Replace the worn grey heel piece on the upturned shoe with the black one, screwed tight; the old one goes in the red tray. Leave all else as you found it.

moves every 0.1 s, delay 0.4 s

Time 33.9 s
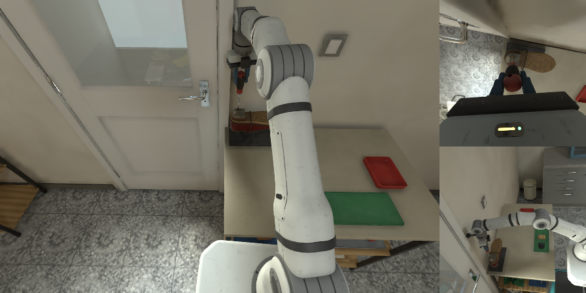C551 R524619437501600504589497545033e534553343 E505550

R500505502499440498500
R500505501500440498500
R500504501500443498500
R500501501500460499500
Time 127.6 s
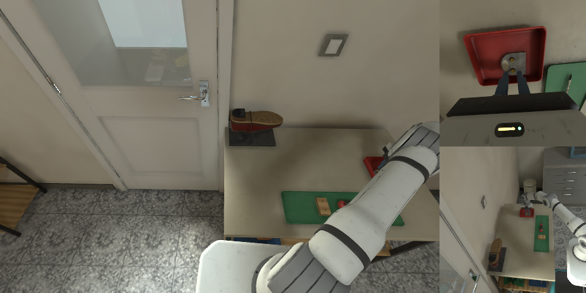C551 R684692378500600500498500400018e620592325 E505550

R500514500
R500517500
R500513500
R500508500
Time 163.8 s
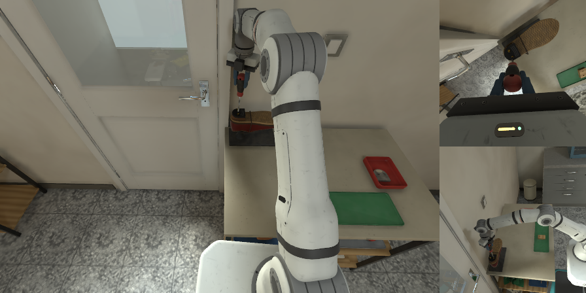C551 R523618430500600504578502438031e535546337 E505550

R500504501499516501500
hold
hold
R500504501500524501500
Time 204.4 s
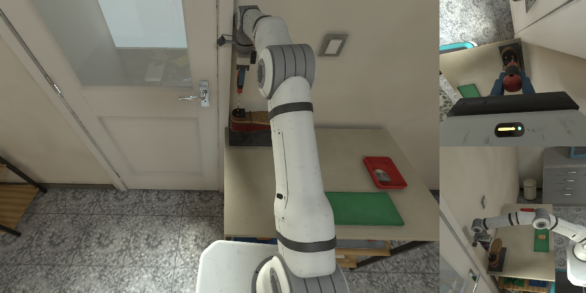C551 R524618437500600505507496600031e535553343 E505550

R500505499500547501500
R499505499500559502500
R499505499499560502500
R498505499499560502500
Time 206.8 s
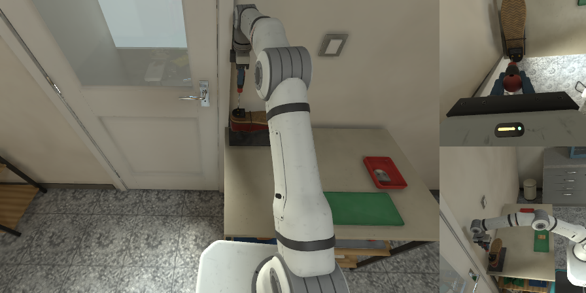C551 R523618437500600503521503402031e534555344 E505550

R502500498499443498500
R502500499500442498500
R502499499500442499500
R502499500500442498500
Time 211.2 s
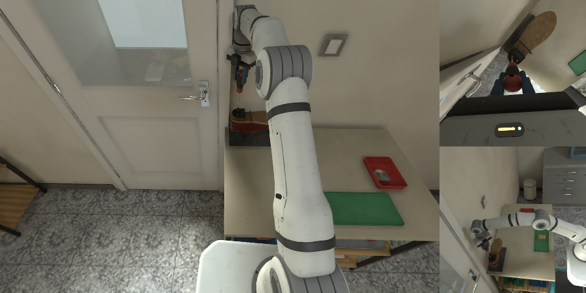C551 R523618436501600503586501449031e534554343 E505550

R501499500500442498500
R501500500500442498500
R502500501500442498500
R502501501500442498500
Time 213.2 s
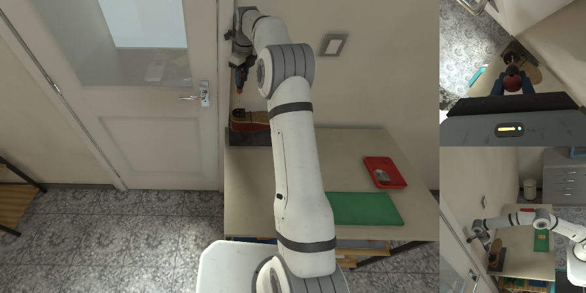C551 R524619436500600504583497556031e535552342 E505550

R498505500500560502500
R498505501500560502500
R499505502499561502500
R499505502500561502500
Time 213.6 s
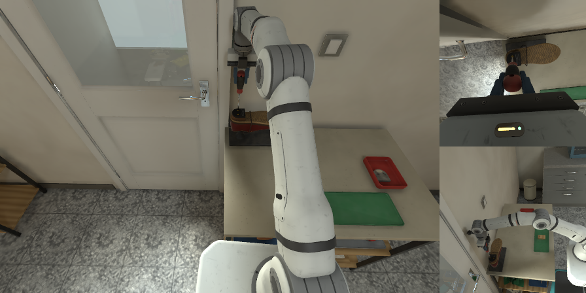C551 R523619436501600504597500476031e534553343 E505550

R500505502500560502500
R500505502500560502500
R501504503500557502500
R500501502500539501500
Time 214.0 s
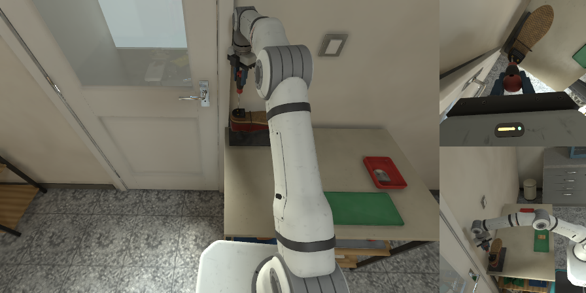C551 R523619437500600503547503412031e534554343 E505550

R500498501500516500500
R500497499500484499500
R500498498500459499500
R500499498500445499500
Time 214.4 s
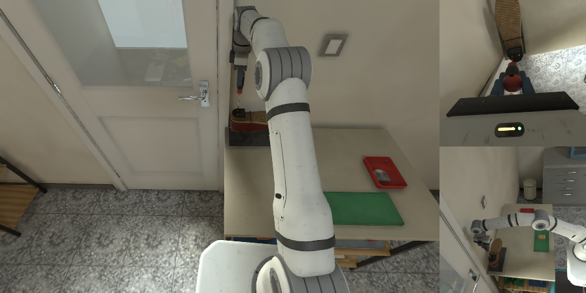C551 R523619438500600503476503403031e534555344 E505550

R500500498500443499500
R501500498499442498500
R501499498500442498500
R501499498500442498500
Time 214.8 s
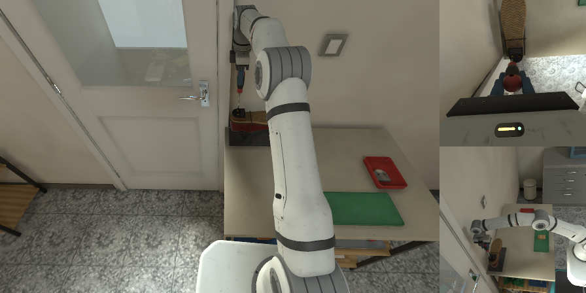C551 R523619437500600503521503402031e534554343 E505550

R502499498500443498500
R502499499500443498500
R502500500500442498500
R502500500500442498500
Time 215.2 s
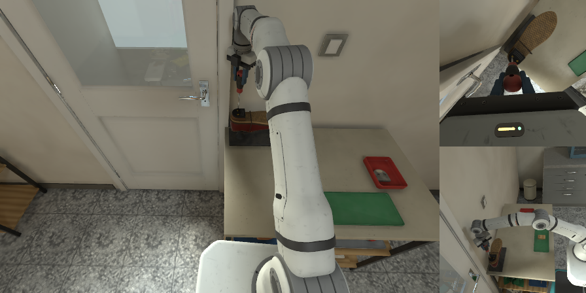C551 R523619436501600503586501449031e534553343 E505550

R502499500499442498500
R502499500499442498500
R502500501500442498500
R502501501500443499500
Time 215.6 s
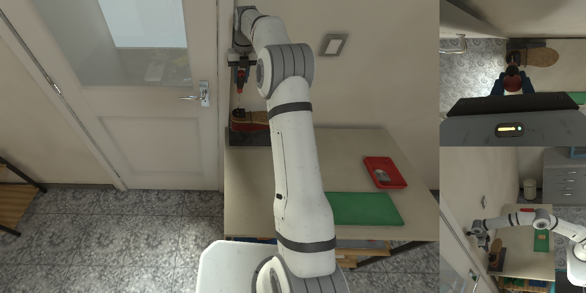C551 R524619436501600504596498528031e535553342 E505550

R501502501500446498500
R500504501500459498500
R500505500500476499500
R501505500500490499500
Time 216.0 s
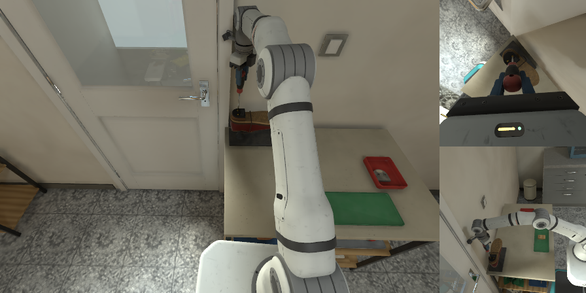C551 R524619437500600504545496589031e535553343 E505550

hold
hold
R500505500500523500500
R499505499500546501500
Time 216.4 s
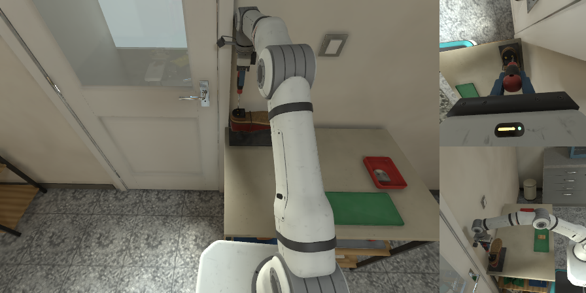C551 R524619437500600505506495600031e535553343 E505550

R499505499500559501500
R499505499500560501500
R499505499500560502500
R499505500500560502500
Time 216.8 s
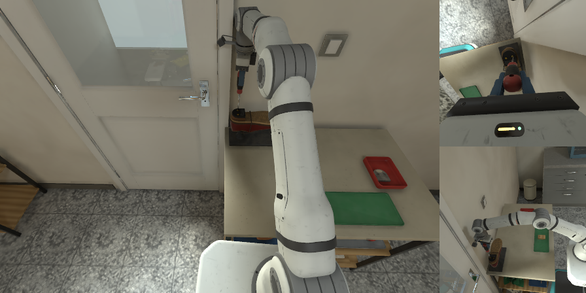C551 R524619437500600505535496594031e535553343 E505550

R498505500499560502500
R498505501499560501500
R498505501500560501500
R499505501500560502500
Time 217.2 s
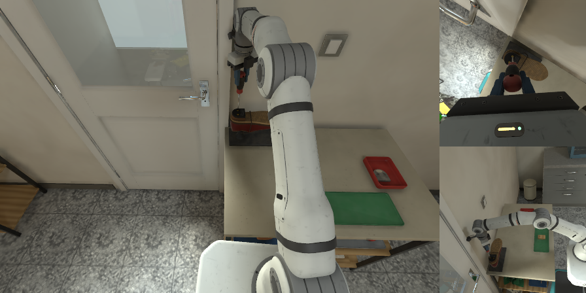C551 R524619436501600504593498537031e535552342 E505550

R499505501500561502500
R499505502500561502500
R499505502500560502500
R500505502500560502500
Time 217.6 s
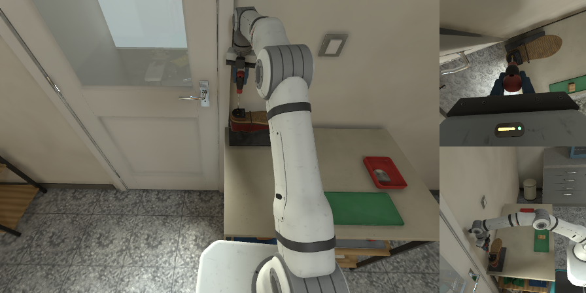C551 R523619437501600503590501456031e534553343 E505550

R500505502500560502500
R501504502500557502500
R500501502500539501500
R500498501499516500500
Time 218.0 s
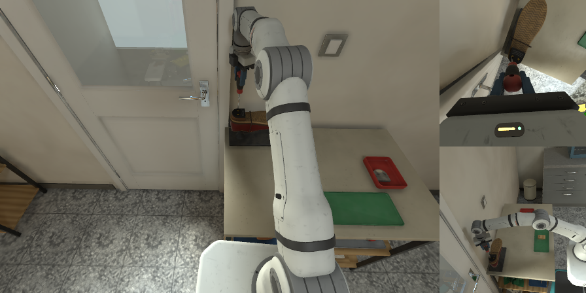C551 R523619437500600503528503404031e534554344 E505550

R500497500500484499500
R500498498500459499500
R500498497500446499500
R500499498500443498500
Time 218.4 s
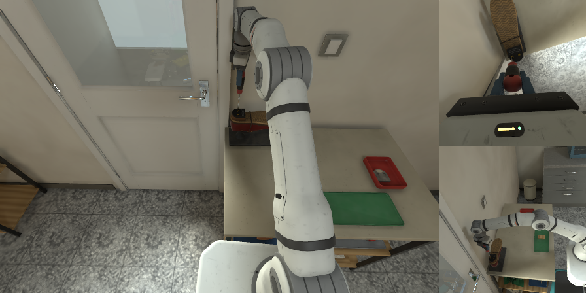C551 R523619438500600503474503403031e534555344 E505550

R501500498500442498500
R501500498500442498500
R502499498499442498500
R502499499499442498500
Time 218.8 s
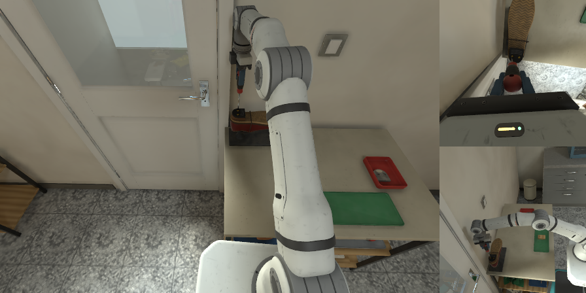C551 R523619437500600503540503408031e534554343 E505550

R502500499500442498500
R502499499500443499500
R502499499500443498500
R502500500500442498500
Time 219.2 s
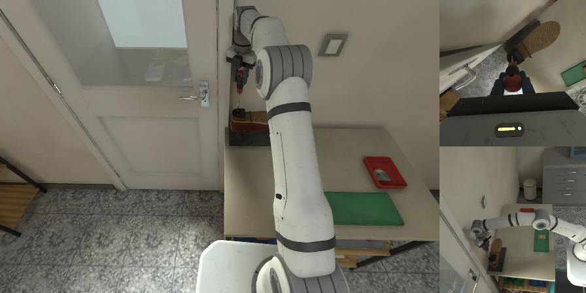C551 R523619436501600503595500467031e534554343 E505550

R501500501500442498500
R502499501500442498500
R501501501500442498500
R501502501500445498500
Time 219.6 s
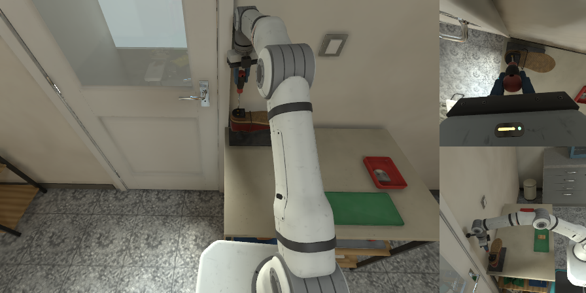C551 R524619436501600504588497547031e535553342 E505550

R501504501500460499500
R501505500500476499500
R500505500500490499500
R500505500500497499500
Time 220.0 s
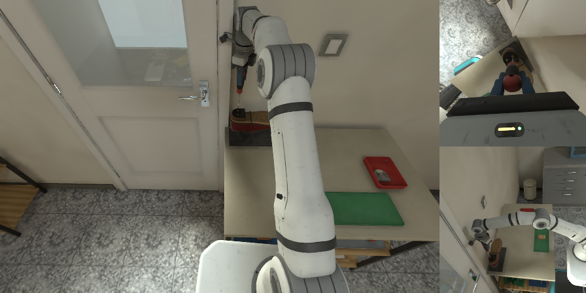C551 R524619437500600504527496596031e535553343 E505550

hold
hold
R500505500500524500500
R499505499500547501500
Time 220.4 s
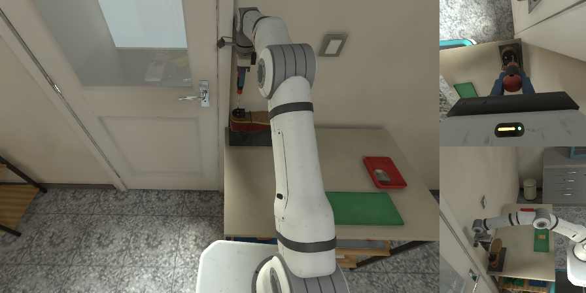C551 R524619437500600505505495600031e535553343 E505550

R499505499500558501500
R499505499500559502500
R499505499499560502500
R498505500499561502500
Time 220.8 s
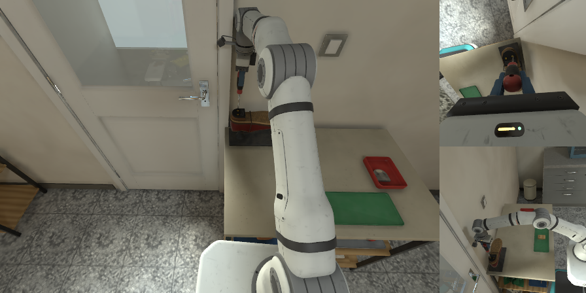C551 R524619437500600505535495594031e535552343 E505550

R498505500499560502500
R498505500500560501500
R498505500500560502500
R498505501500560502500
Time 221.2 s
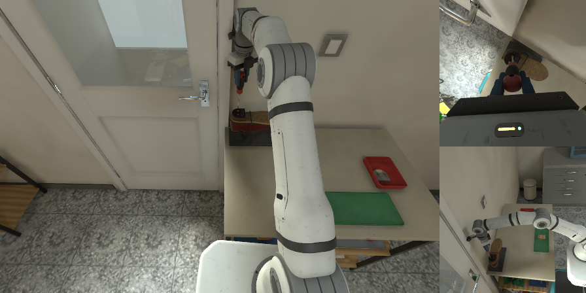C551 R524619436501600504593498537031e535553342 E505550

R499505502499560502500
R499505502499561502500
R500505502500561502500
R500505502500560502500
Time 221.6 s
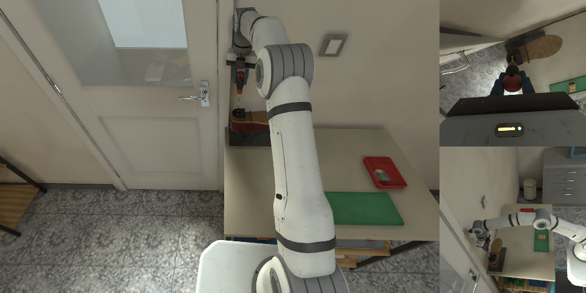C551 R523620436501600504590501456031e534553343 E505550

R500505502500560502500
R500504502500557502500
R500501502500539501500
R500498501500516500500
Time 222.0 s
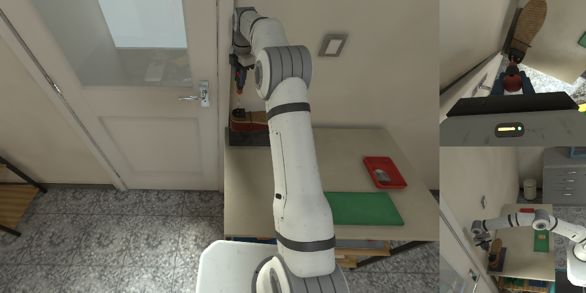C551 R523620437500600503528503404031e534554344 E505550

R500497500500484499500
R500498498500459499500
R500499497500445499500
R500500498500443498500
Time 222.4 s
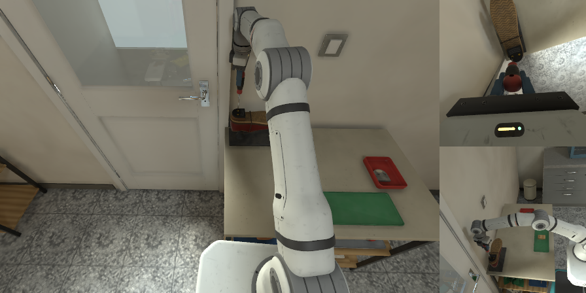C551 R523620438500600503474503403031e534555344 E505550

R501499498500442498500
R501499498499442498500
R502499498499442498500
R501500499500443498500
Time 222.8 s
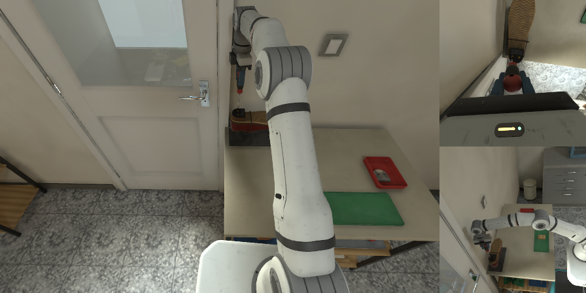C551 R523619437500600503540503409031e534554343 E505550

R502500499500443499500
R502499499500442498500
R503499499500442498500
R502499499500442498500
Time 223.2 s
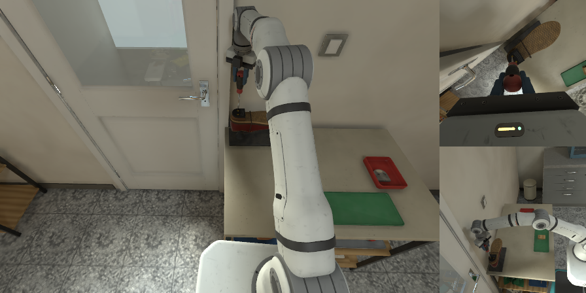C551 R523619436501600503594500467031e534553342 E505550

R502500500500442498500
R501500501500442498500
R501501502500443498500
R501502501500445498500
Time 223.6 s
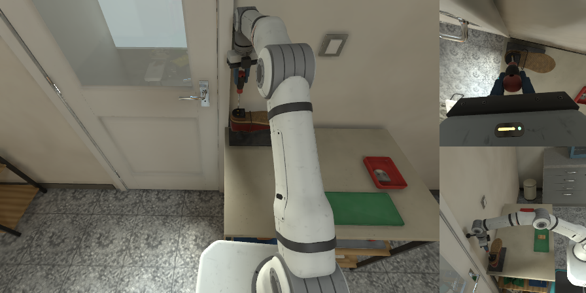C551 R524619436501600504588498547031e535552342 E505550

R501504501500459499500
R501504500500476499500
R500505500500490499500
hold
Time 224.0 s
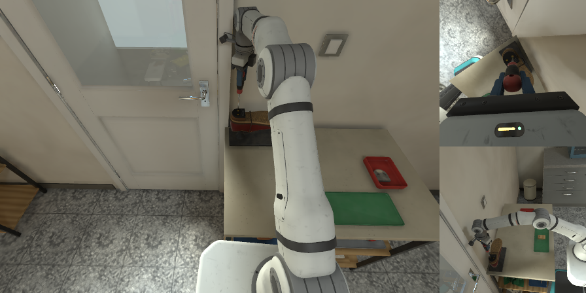C551 R524620437500600504527496596031e535553342 E505550

hold
hold
R500505500499525500500
R499505499500550501500
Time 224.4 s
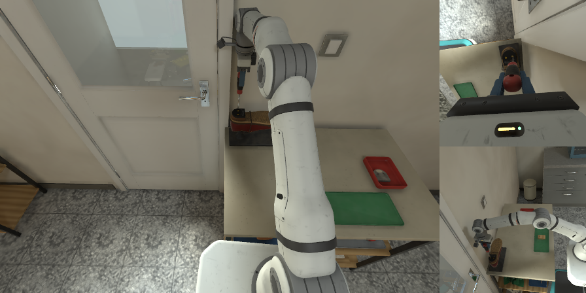C551 R524620437500600505505495600031e535553343 E505550

R499505498500563502500
R499505499500564502500
R498505500499565502500
R498505500499565502500
R498505500500564502500
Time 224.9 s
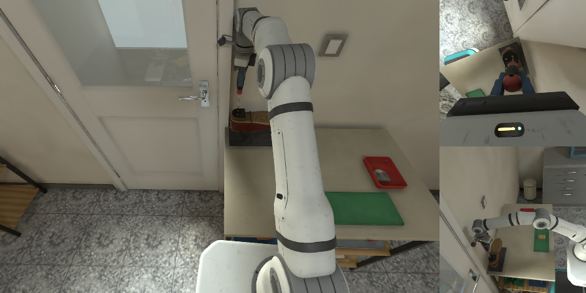C551 R524620437501600505547496588031e535552342 E505550

R498505500500562502500
R498505501499552501500
R499505501499541501500
R499505501500534501500
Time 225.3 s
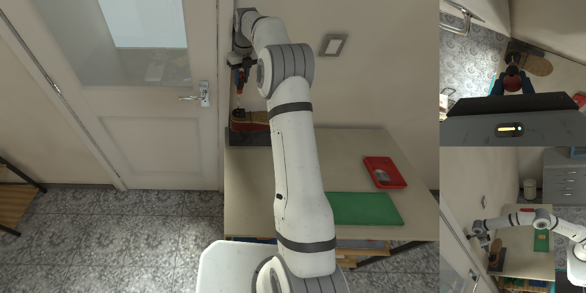C551 R524620436501600504598499518031e534553342 E505550

R500505500500532501500
R500505501500532501500
R500505501499532501500
R500505501499532501500
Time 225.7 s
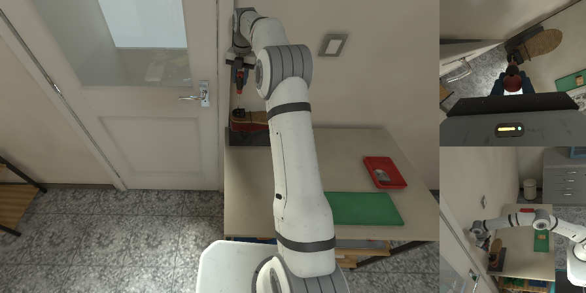C551 R523620437501600503588501453031e534553343 E505550

R500505501500533501500
R500505501500533501500
R500505501500532501500
R500505502499532501500
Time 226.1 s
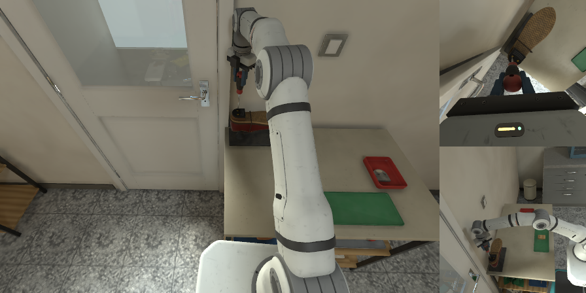C551 R523620437500600503560502420031e534554343 E505550

R500505502499532501500
R501505501500532501500
R501505501500530501500
R501505501500520501500
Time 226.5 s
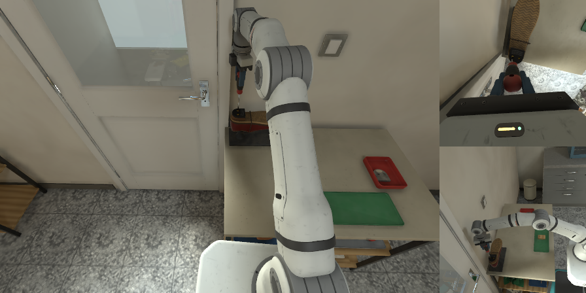C551 R522620437500600504520503402031e534554344 E505550

R500505501499509500500
hold
hold
R500501500500503500500
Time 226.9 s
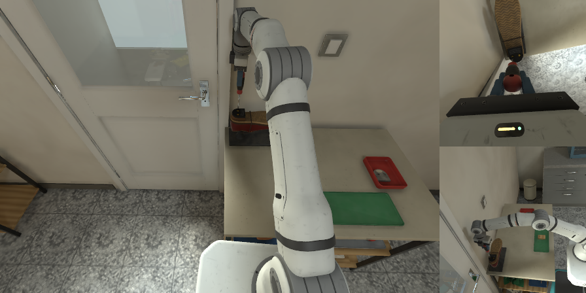C551 R523620438500600503478503402031e534555344 E505550

R500498500500501500500
R500497500500482499500
R500498499500459499500
R500499498500445498500
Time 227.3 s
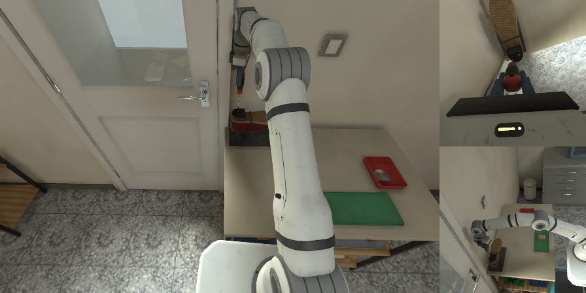C551 R523620438500600503475503403031e534555344 E505550

R500499497500442498500
R500499498500442498500
R501500498499443498500
R501500498499443498500
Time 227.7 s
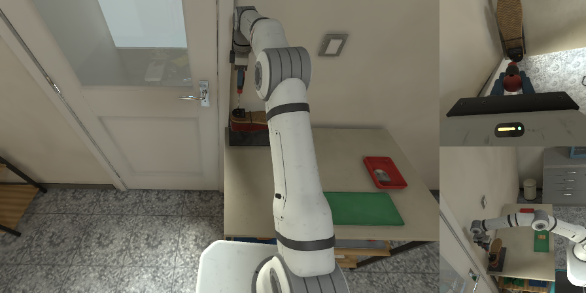C551 R523619437500600503510503401031e534555344 E505550

R501500498500442498500
R502499498500442499500
R502499499500442499500
R503500500499442498500
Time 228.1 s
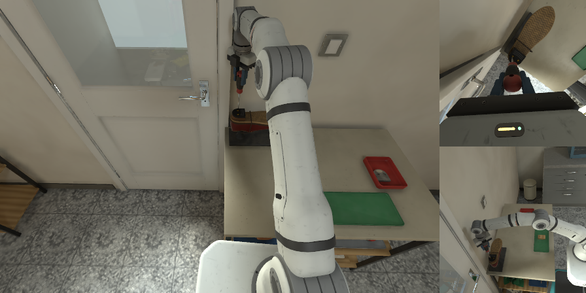C551 R523619437501600503580501440031e534554343 E505550

R502500500500442498500
R502499500500443498500
R502499500500443498500
R502500501500442498500
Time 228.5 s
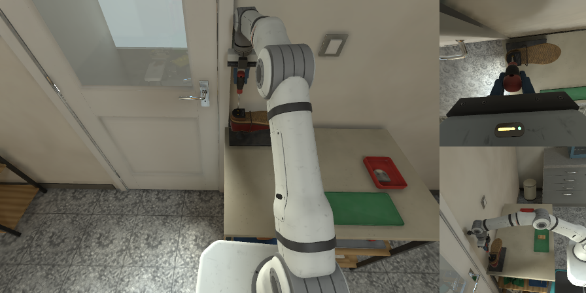C551 R523619436500600504598499518031e534553342 E505550

R501502501500445498500
R501504500500459499500
R501506500500476499500
R500505500500490499500
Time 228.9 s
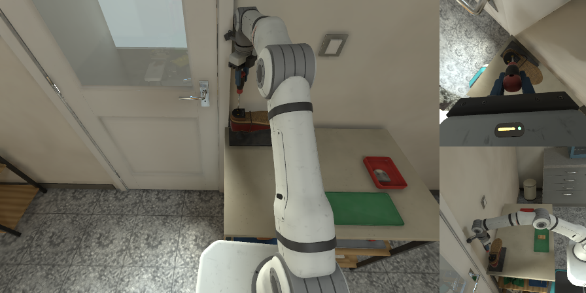C551 R524619437501600504554496584031e535553342 E505550

hold
hold
hold
R500505500499525501500
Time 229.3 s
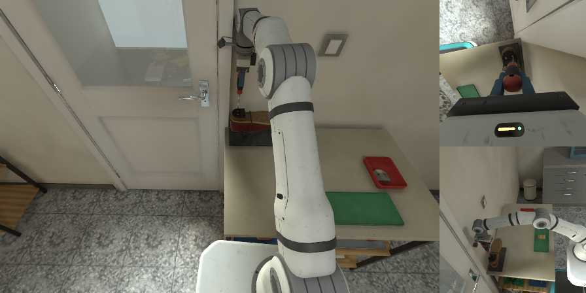C551 R525620437500600505506495600031e535553343 E505550

R499505499499548501500
R499505499500550501500
R499505499500540501500
R499505500499534501500
